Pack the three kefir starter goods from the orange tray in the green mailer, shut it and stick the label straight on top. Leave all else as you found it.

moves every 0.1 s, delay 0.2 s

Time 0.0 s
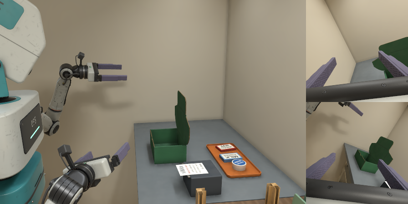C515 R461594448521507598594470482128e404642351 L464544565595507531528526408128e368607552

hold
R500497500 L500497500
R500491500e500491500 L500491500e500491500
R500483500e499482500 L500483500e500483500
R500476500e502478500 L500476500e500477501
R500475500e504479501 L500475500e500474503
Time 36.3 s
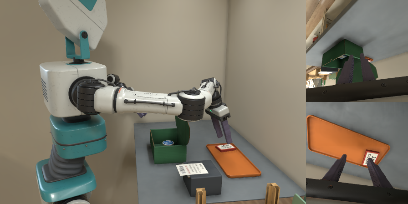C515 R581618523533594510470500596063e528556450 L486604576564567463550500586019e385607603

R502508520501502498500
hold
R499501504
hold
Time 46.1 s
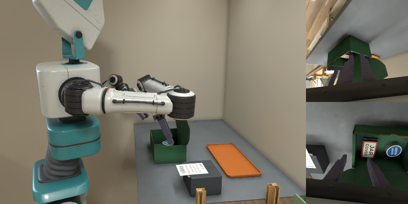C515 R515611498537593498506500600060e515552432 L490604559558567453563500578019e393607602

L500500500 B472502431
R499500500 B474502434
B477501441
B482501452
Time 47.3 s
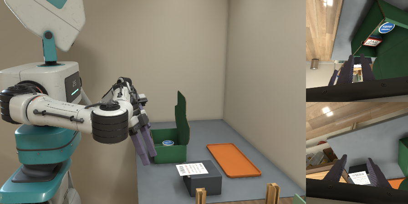C515 R496611462535593487535500594060e473552396 L491604528541567439583500556019e411607597

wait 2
R502498504500498503460 L503502503502500497500
R504494508501494506500 L508504507504501493500
R508489515502489511500 L514506515508502486500
R511485521504484516500 L519507522510504480500
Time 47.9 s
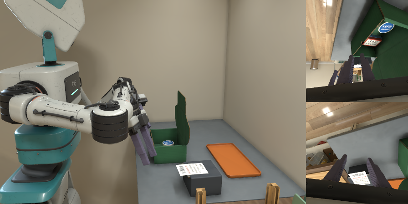C515 R497610464531594489531501595060e474552397 L492605529544567440583494555019e410607597

R514483525506478517500 L520506530511507478500
R517482525508475515500 L520504537512510479500
R518484522510473512500 L518499541510512485500e493491511
R519487519513472509500 L516494543507514492500e509486515
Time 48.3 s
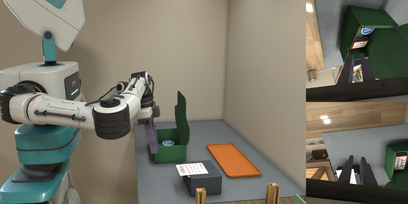C515 R502604472512599502506497600020e475550400 L500608539557560444582465546019e400606599

R520491516514471506500 L516490544503514499500
R520493513514471502500 L516488544501512505500
R519496511515471498500 L516490544500508509500
R520497509515470495500 L518493544499505512500
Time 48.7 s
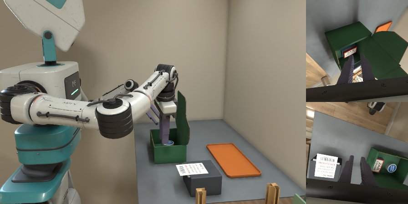C515 R511599480495597523466477591020e476552403 L508605558550559437585455526019e410597607

R520500507514471492500 L521497540499503515500
R521501505514471490500 L524500535500502517500
R521503504513472488500 L524502523501502517500
R521504503512473486500 L523502513501503516500
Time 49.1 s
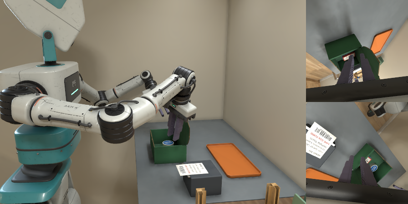C515 R520598483489591540429465561020e476556405 L518602575532566433594473518019e431584608

R521506503511474484500 L518502506502504514500
R521507503510474483500e500503504 L512501501502504511500
R519508503509476482500 L506500499502503508500
R516507503509480483500 L502500499501502505500
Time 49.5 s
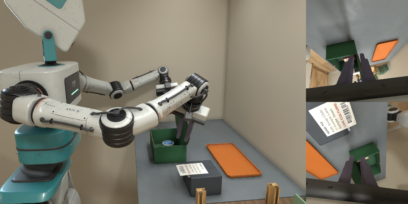C515 R530600484490585551403479516020e477559407 L527602580510573432599496511019e451570599

R511506503506485487500
R507504502503491492500
R503502501502496496500
R501501500
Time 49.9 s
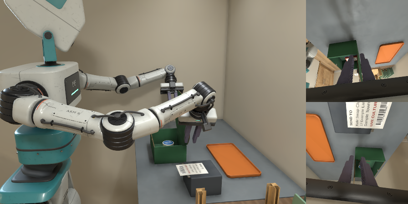C515 R535602485494582556400498493020e477561408 L527602579506574433600500509019e455566597

hold
hold
R499500503 L501500498
R499500505 L502500494
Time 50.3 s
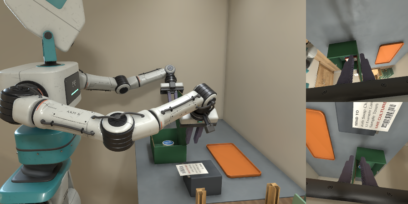C515 R536603485495582557400500491020e476562408 L527602580506574433600500509019e455566597

R498499510 L502500489
R498499515 L502499484
R497500518 L502499482
R497500517500500500496 L502500483500500500496
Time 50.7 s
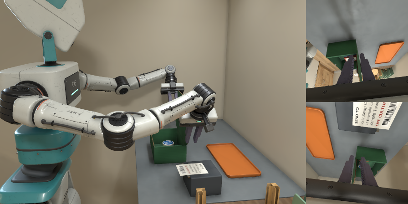C515 R536603488495582557400500491020e477562411 L528602576506574433600500509019e454568596

R498500513 L502500487
R499500508 L502500492
R500500504
L500500499
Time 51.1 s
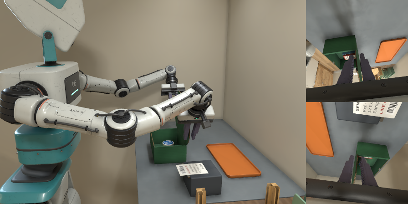C515 R535603495495582557400500491020e478562414 L528602570506574433600500509019e454571595

R500500500500500500496 L500500500500500500496
hold
R500500500500500500497 L500500500500500500497
hold
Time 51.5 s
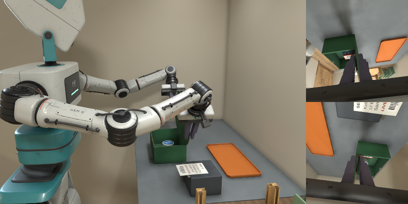C515 R535603495495582557400500491012e478562415 L528602569506574433600500509011e454571595

R500500499500500500497 L500500500500500500497
hold
R500500500500500500497
hold
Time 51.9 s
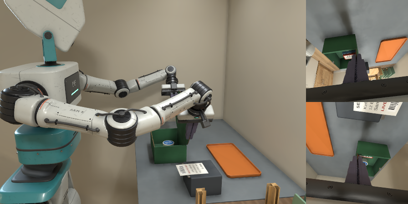C515 R535603495495582557400500491003e478562415 L528602569506574433600500509002e454571595

hold
R500500500500500500506
hold
hold
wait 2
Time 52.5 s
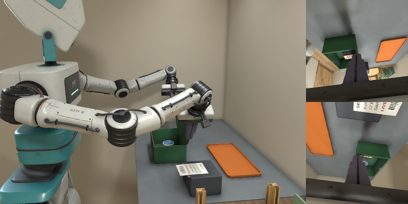C515 R535603495495582557400500491002e478562415 L528602569506574433600500509002e454571595

hold
R499500500500504500500 L499500500500497500500
R497500499500508500500 L497500499500493500500
R494500499500514500500 L494500498500486500500
R492500499500520500500e493504471 L493500496500479500500
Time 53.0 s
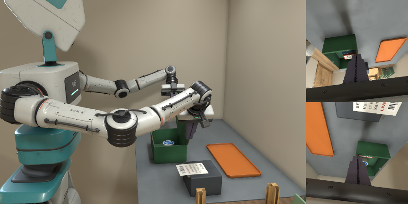C515 R535603495497582557400500495002e477563412 L528602569508574434599500512002e452574597

R489500501500525500500e493502472 L491500495500475500500
R489500502500527500500 L491500494500473500500
R489500503500527501500 L491500492500472501500
R490500504500528501500 L492500490500473501500
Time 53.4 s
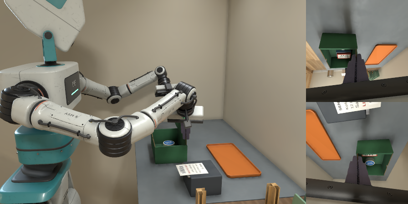C515 R530603496519582555405501532002e473564400 L524602567533574442587499548002e435585605

R490500505500528501500 L493500489500473501500
R491500506500528501500 L494500489500473501500
R492500508500528501500 L495500489500473501500
R493500509500527501500 L496501488500473501500e500510492
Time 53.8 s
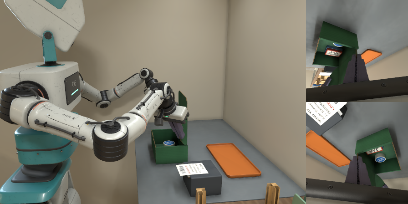C515 R527603497538581544424500564002e473564401 L521602564552574458564499577002e422590608

R494500510500527501500 L497501487499473501500e510513486
R495500510500528501500 L499501487499473501500
R496501511500527500500 L500502487499474500500
R497501510500525499500 L501502488499476499500
